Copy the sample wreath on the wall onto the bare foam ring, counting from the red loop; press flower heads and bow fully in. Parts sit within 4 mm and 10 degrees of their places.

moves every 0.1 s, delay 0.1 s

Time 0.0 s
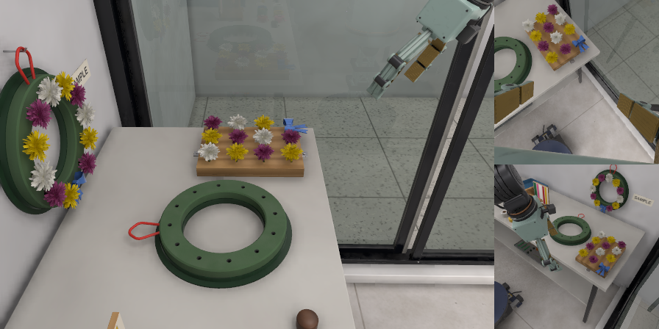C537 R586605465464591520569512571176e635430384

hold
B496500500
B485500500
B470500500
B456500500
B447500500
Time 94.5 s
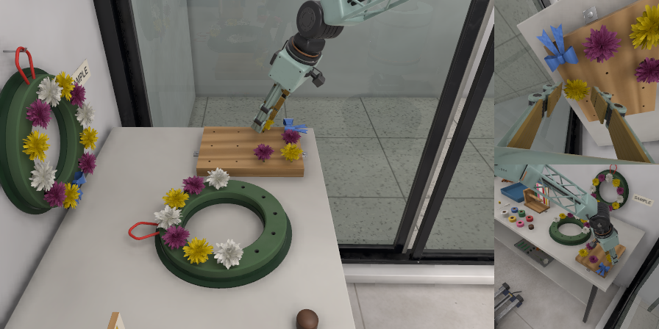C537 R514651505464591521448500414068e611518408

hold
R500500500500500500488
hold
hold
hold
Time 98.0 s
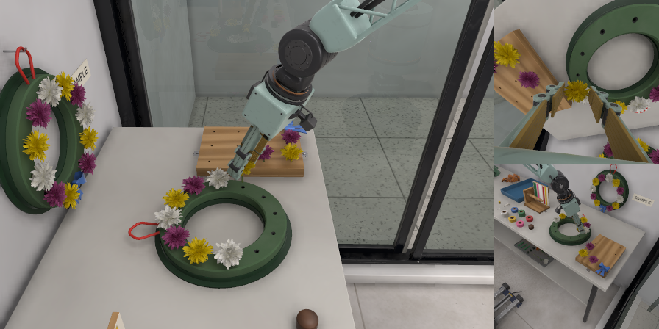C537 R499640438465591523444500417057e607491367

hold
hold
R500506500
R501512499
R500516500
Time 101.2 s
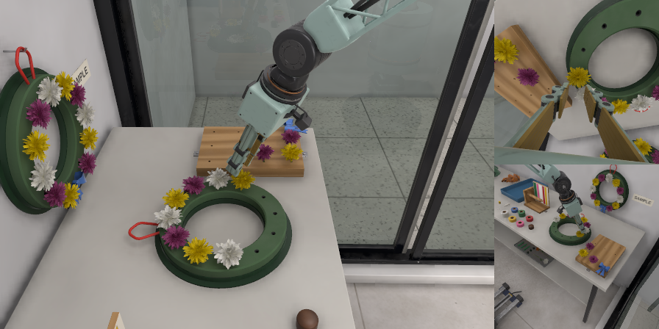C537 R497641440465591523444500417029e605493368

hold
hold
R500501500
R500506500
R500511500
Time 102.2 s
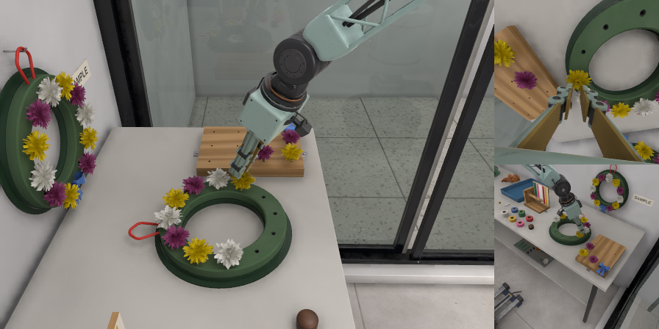C537 R497644440465591523444500417018e603495369

hold
R500500500
R500488501500500500540
R504477505500501500540
R509472512500504500540
R518483523499508500540
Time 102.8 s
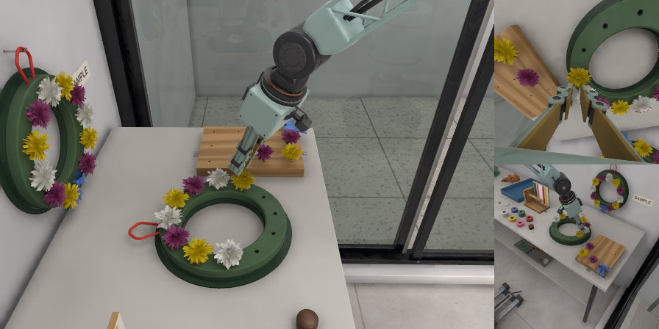C537 R498638441466591524444500417024e607492368

R525495533499511499538
R531502540499514499500
R532503542500515499500
R534503543501515499500
R534503543501515499500
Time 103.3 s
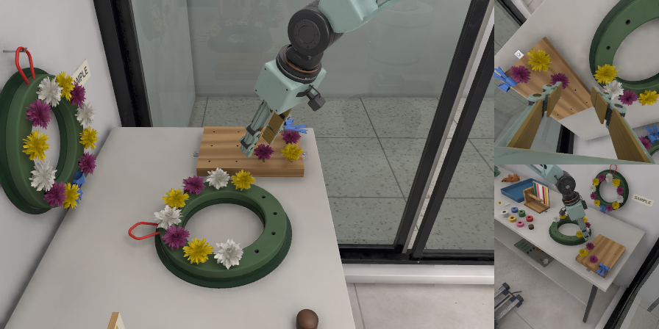C537 R511636459472592529427499432069e612492376

R532502541500515499500
R530503539500515499500
R527505535501512499500
R524507530501507499500
R519508525501503499500
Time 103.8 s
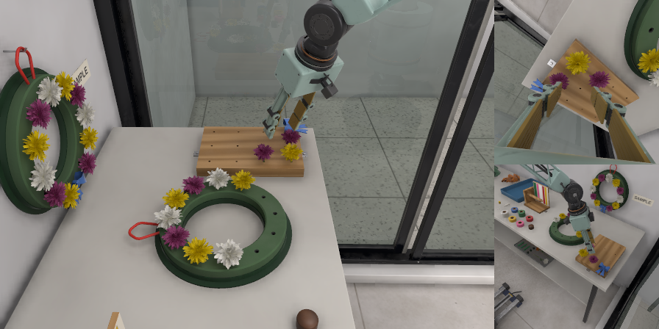C537 R527638479479592533413499450069e616495384

R515509520
R509506511
hold
hold
hold
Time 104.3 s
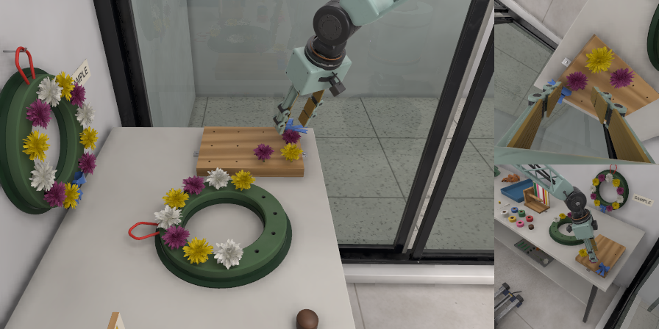C537 R532641485480592534413499451069e617496388

R500508500
R500516501
R499521501
R499518501
R500515500
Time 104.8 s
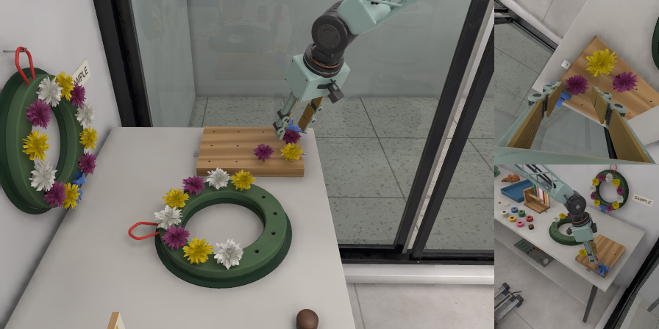C537 R532647486481592534413500451069e615499390

R500513500
R500507500
hold
hold
R501500499500500500484
hold
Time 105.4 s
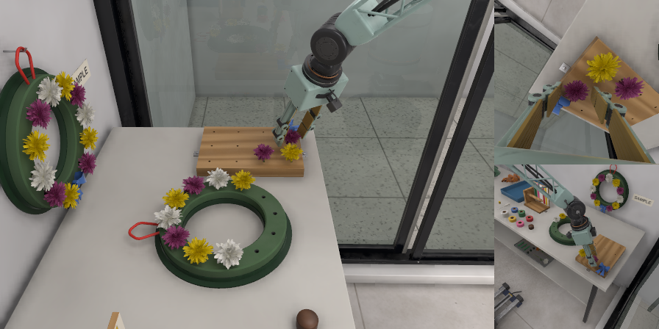C537 R532651486481592534413500451069e614501391

R500500500
hold
hold
hold
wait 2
R500500500500500500497
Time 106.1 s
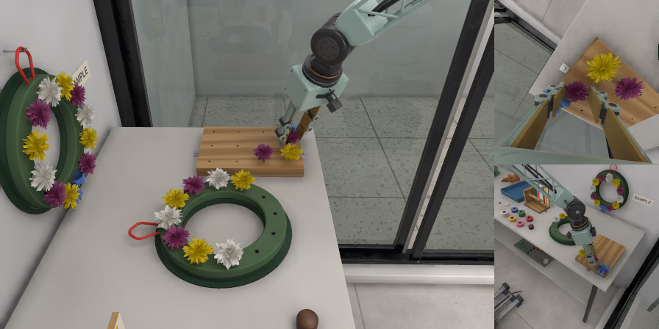C537 R532651486481592534413500451053e614501391

R500500500500500500496
R500500500500500500509
R500500500500500500490
R500500500500500500510
hold
hold
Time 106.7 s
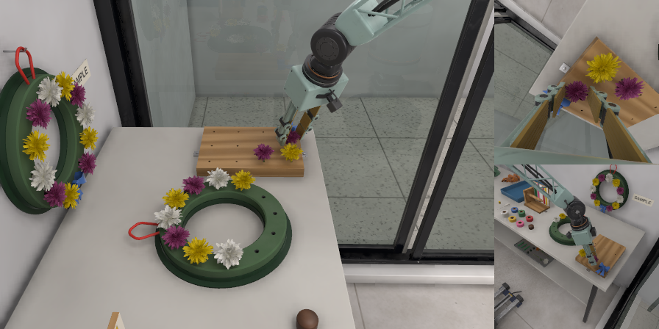C537 R532651486481592534413500451055e614501391

R500500500500500500492
hold
hold
hold
hold
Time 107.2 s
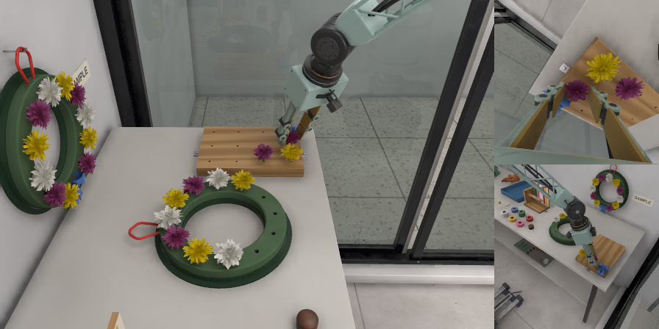C537 R532651486481592534413500451053e614501391

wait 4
R500500500500500500497
R500500500500500500496
R500500500500500500509
R500500500500500500490
R500500500500500500510
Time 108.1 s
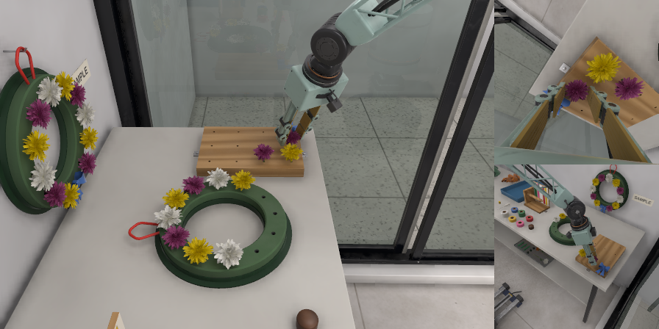C537 R532651486481592534413500451052e614501391

hold
hold
hold
R500500500500500500491
hold
hold
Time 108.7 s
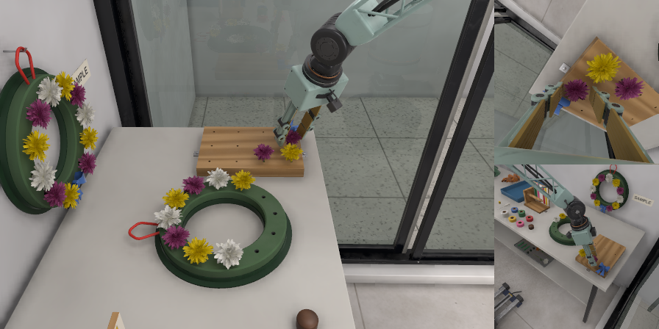C537 R532651486481592534413500451062e614501391

hold
hold
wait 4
R500500500500500500497
R500500500500500500496
R500500500500500500509
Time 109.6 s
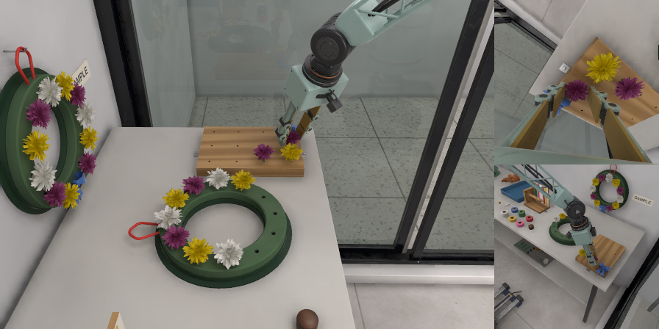C537 R532651486481592534413500451053e614501391

R500500500500500500510
hold
R500500500500500500497
hold
hold
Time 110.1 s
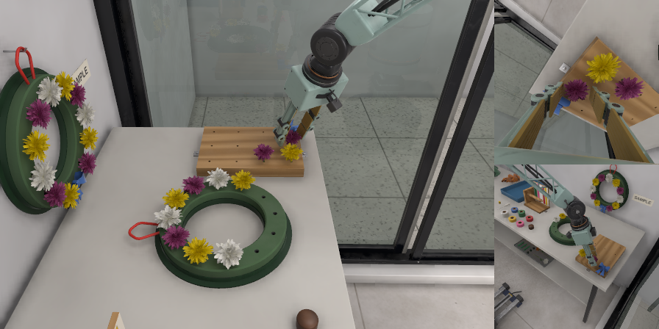C537 R532651486481592534413500451056e614501391

hold
hold
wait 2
R500489500
R500476499
R500462497
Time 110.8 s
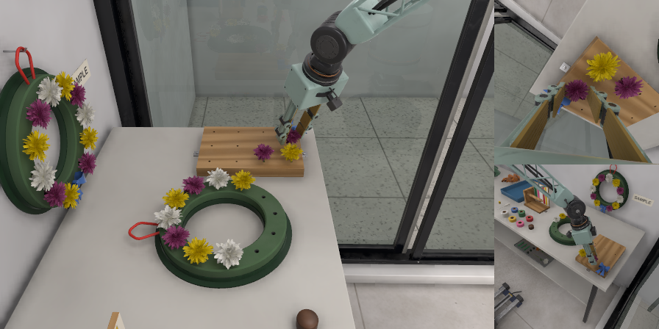C537 R532645485481592535413500451052e615499389

R498458495
R496463488500499500500
R494472478500497500500
R492486470500491500500
R490493463500486499500
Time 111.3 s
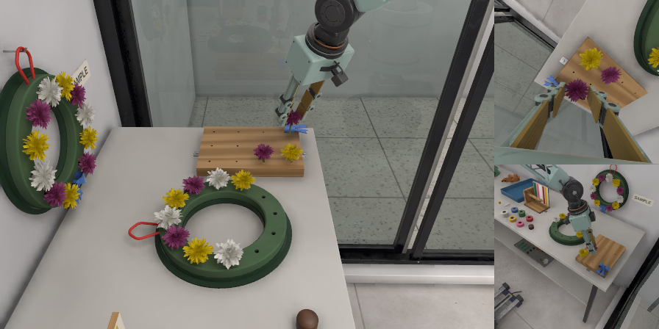C537 R529631477478592534416500446052e620489380

R488498455499484499500
R485500446499483500500
R484500443499483500500
R485500442499482500500
R484500443498482500500
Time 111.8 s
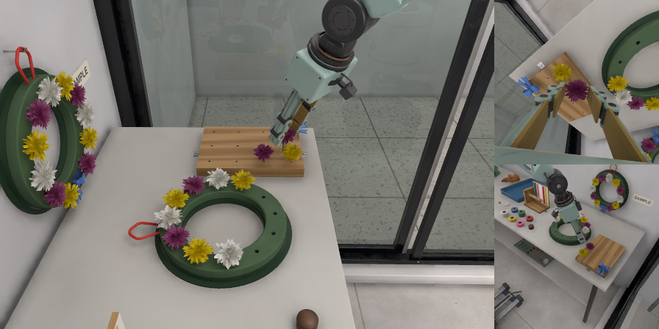C537 R522630448469591526437501422052e621482368

R485500442498483500500
R484500442498483500500
R485500442498482500500
R485501443498482500500
R484501442498482500500
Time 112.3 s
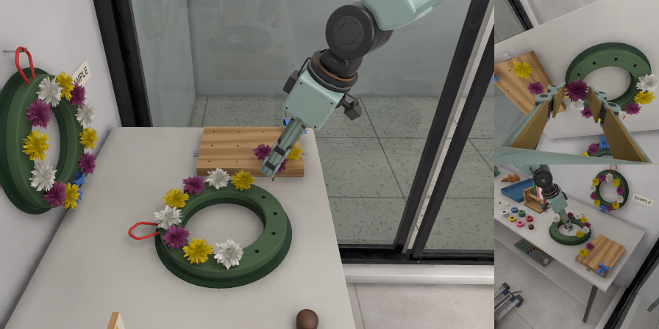C537 R514630418463592516463502407052e622477357

R484500441498482500500
R484500444498483500500
R487501450498483500500
R489503458498484500500
R491508468498489500500
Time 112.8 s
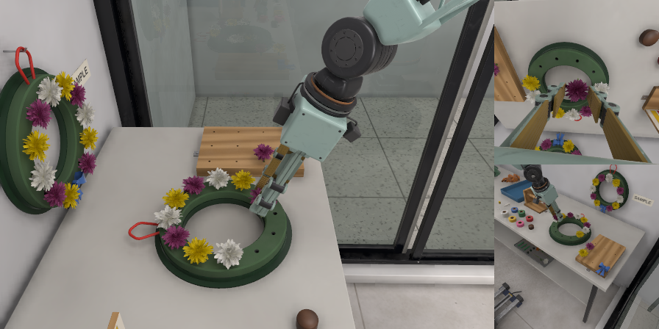C537 R508630395461592506489502401052e620475348

R492516476498494500500
R496523486498497500500
R499524494
R500516498
hold
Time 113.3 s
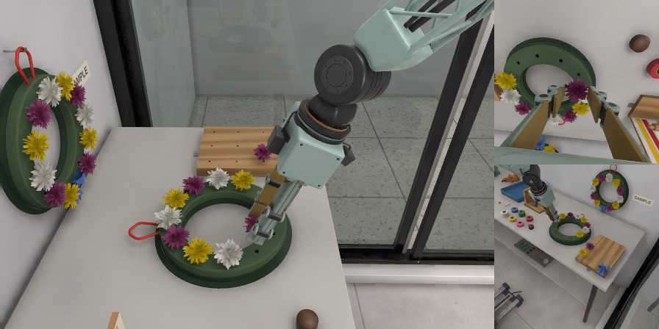C537 R506640388461592503494500400052e614478348

hold
hold
hold
R499506500
R499512500
R500516500
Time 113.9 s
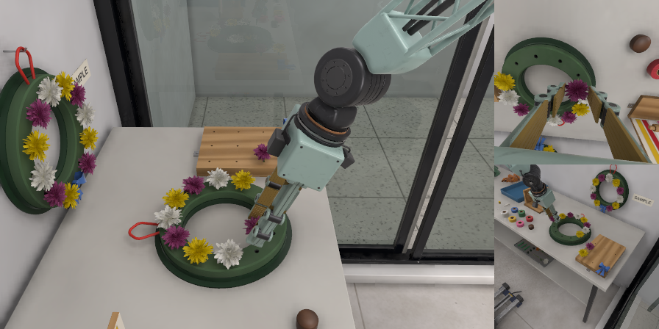C537 R506641388461592502494500400054e613480349

R501513500
R500512500
R500512500
R500509500
hold
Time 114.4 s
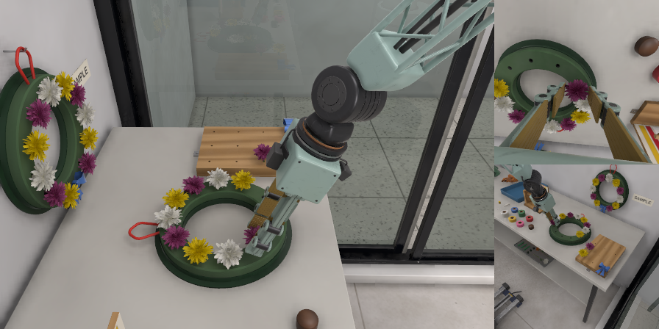C537 R506648388461592502494500400054e610482351

hold
hold
R500500500500500500515
hold
hold
hold
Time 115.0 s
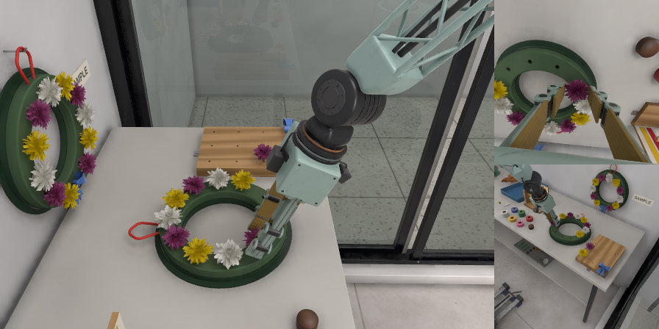C537 R506648388461592502494500400064e610482351

hold
hold
R500495500
R498487500
R496481500
R493482500
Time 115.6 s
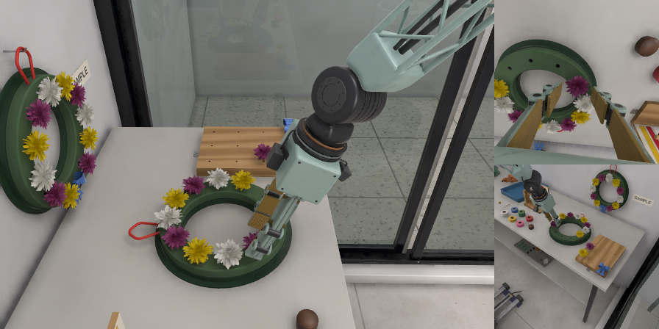C537 R506644388460592502494500400069e612481350

R493487500
hold
R499499500
hold
R500500500500500500460
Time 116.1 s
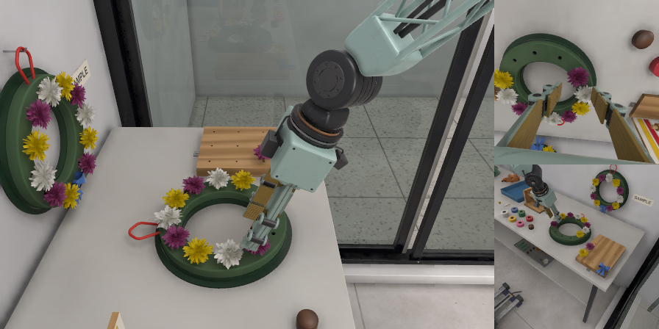C537 R504641388461592502494500400069e612480349

R500500500500500500460
R500500500500500500460
hold
R500500500500500500460
hold
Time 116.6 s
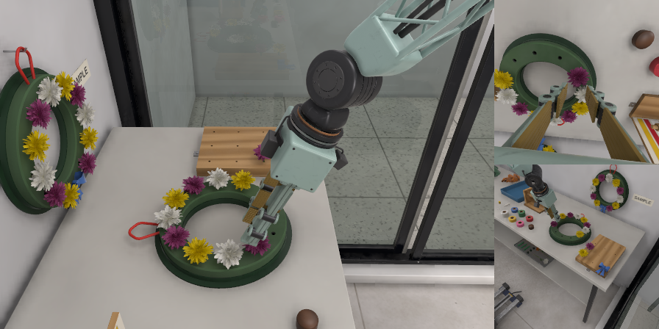C537 R504641388461592502494500400029e612480349

hold
hold
R500503500
R500509500
R500513500
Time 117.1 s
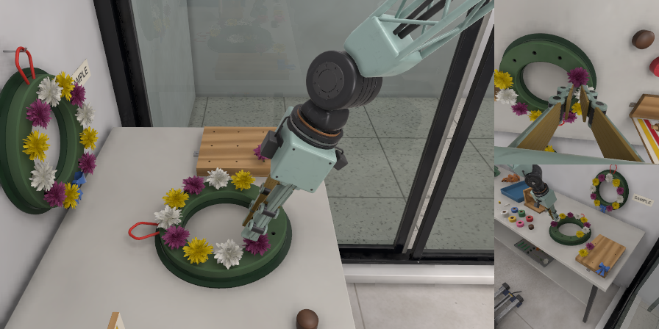C537 R504643388461592502494500400018e611481349

R500512500
R501509500
R500511500
R500512500
hold
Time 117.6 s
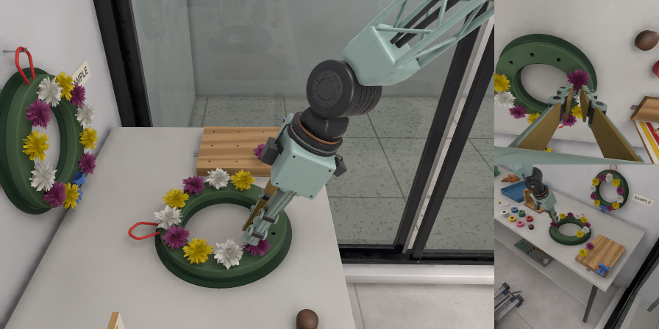C537 R504644388460592502494500400018e610482350

hold
R500498500
R501485502500500500540
R504475514500500500540
R508474528500500499540
R510485544500500498540
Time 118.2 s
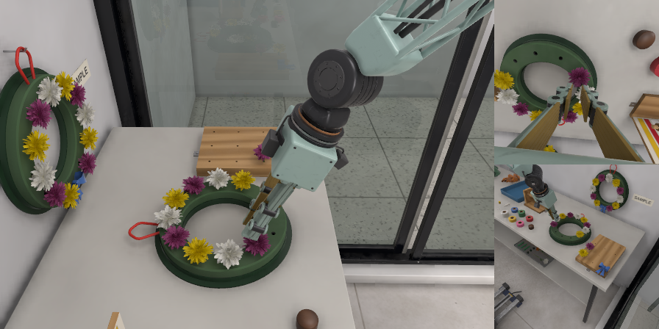C537 R505637393461592502494500400040e615479351

R512495553500500497529
R514501558500500497500
R515502558500500498500
R515501557501500498500
R515502557501500498500
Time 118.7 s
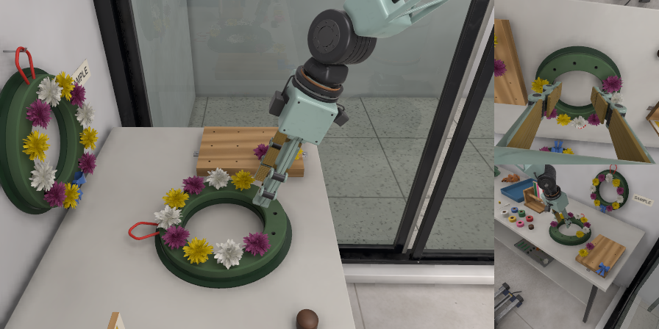C537 R511636418465594501495499400069e617484366

R514502557501501498500
R514501557501501498500
R513501557502501497500
R514501557502500497500
R514502557
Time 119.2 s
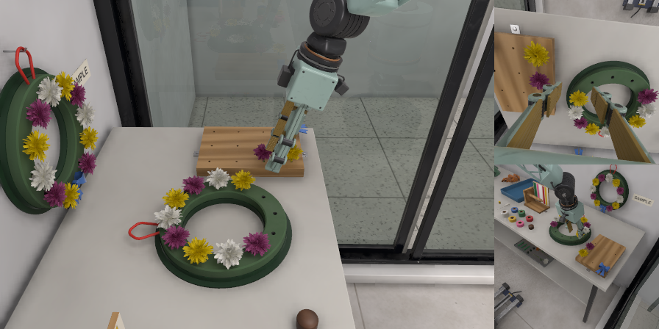C537 R519636451470595500495499400069e618492382

R515502557501501498500
R514502556501501498500
R513502556501501498500
R514501557502500498500
R513502557502500498500
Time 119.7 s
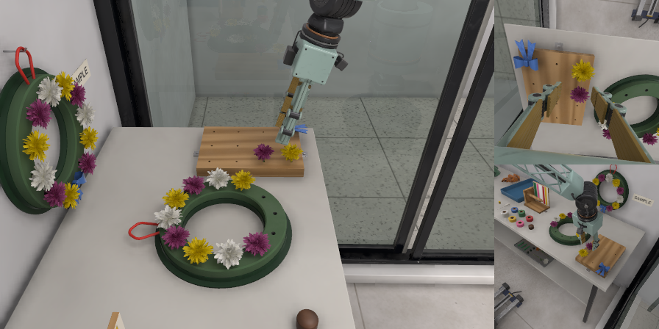C537 R526637480473596500495498400069e618504399

R514504556502500498500
R513507553
R510509543501501499500
R507510531
R503507516
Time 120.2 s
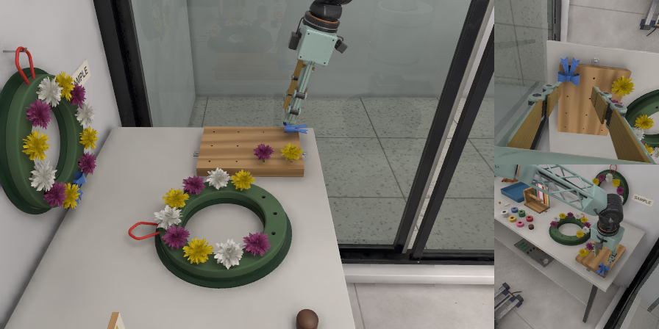C537 R532640504476597499495498400069e619519414

R501503505
hold
hold
R500508500501499500500
R500517500501498500500
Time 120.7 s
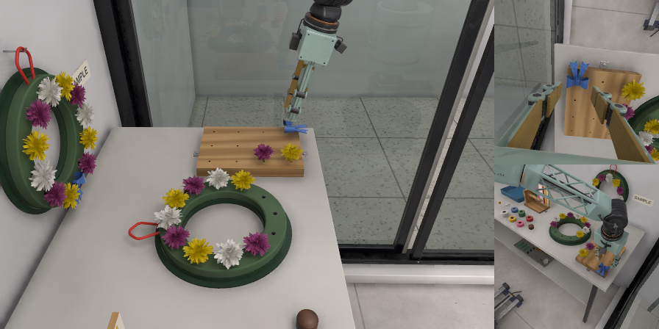C537 R533641505476597501495500400069e619520415

R500523500500498500500
R500520500500498501500
R500516500
R500514500
R500509500
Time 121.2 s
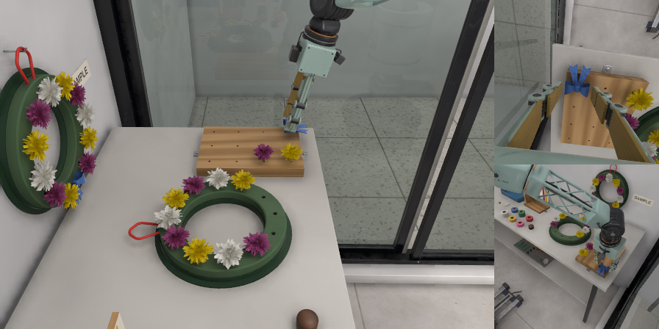C537 R533651505475597500498500400069e618524417

hold
hold
R500499500500500499471
hold
R499500499500500500500
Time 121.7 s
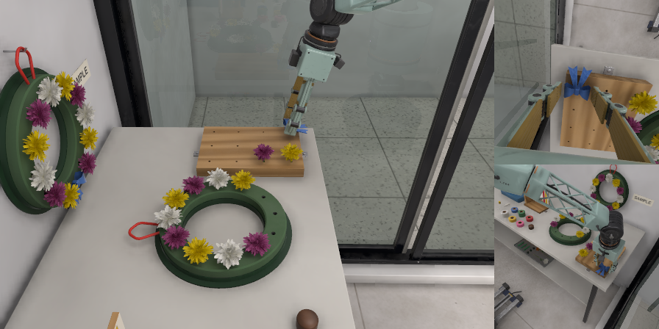C537 R533652505476597500498500400069e617524417

R500500500
R500500500
hold
hold
hold
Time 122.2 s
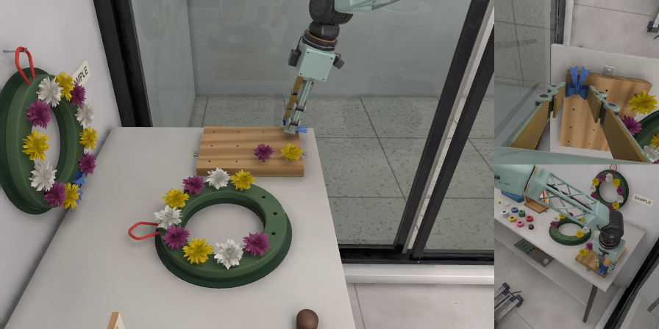C537 R533652505476597500498500400048e617524417

hold
hold
hold
hold
hold
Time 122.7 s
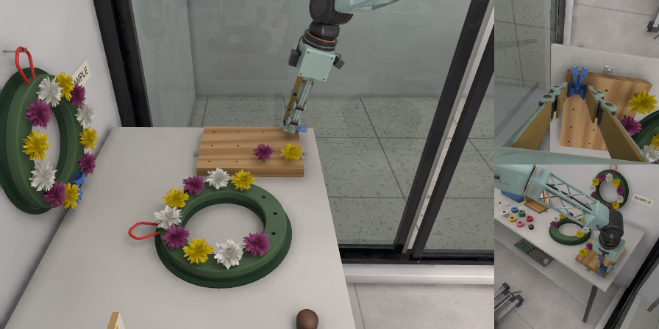C537 R533652505475597500498500400042e617524417

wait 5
R500489500
R500477500
R500461498
R499457493
R496460477500499500500
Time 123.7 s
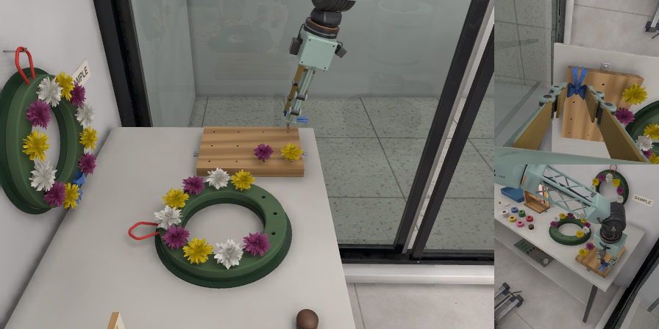C537 R532637503475597501498500400042e619518414

R493470460500497499500
R490485447500497499500
R490495443500497499500
R490500441499497500500
R490499442498496500500
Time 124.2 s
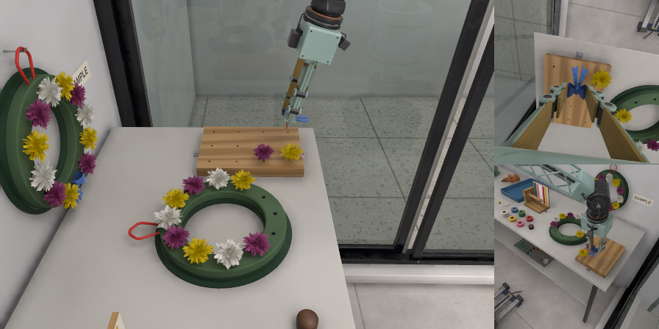C537 R528631476475597501503501400042e620501397

R490499442498496499500
R490500442498496499500
R489500441499497499500
R490500441499497499500
R490499441498496499500
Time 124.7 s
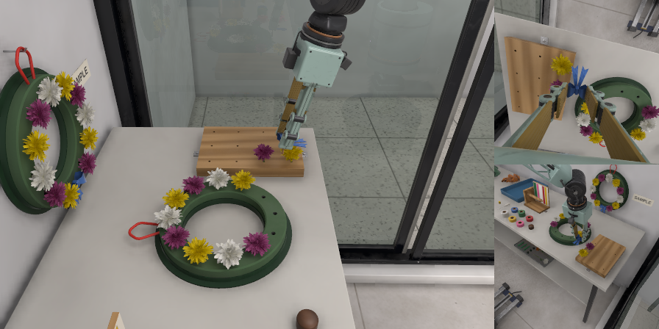C537 R523631449475597500508502400042e619490380

R490500442498496500500
R490500443498497500500
R490501444498497500500
R492508454498497499500
R494516467
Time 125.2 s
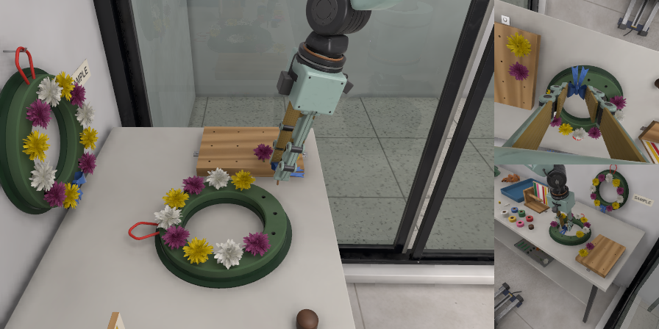C537 R519632421476597498513501401042e618483365

R497523483
R499524493498499500500
R500516499
hold
hold
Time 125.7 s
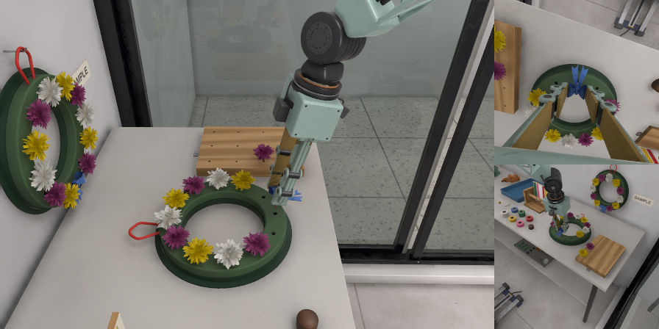C537 R518641416476597496514500401042e614485366

hold
R499506501
R499512501
R499514501
R499511500
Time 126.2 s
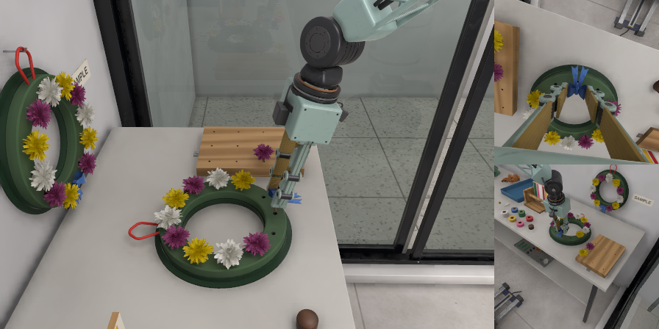C537 R518645416476597496515499401042e612487367

R499510500
R499513499
R499513499
R499511500
R499507500
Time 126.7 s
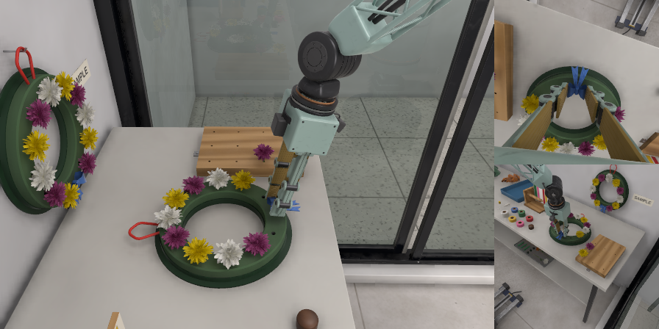C537 R517650416476597496514500401042e610490369

hold
hold
hold
R500500500500500500526
hold
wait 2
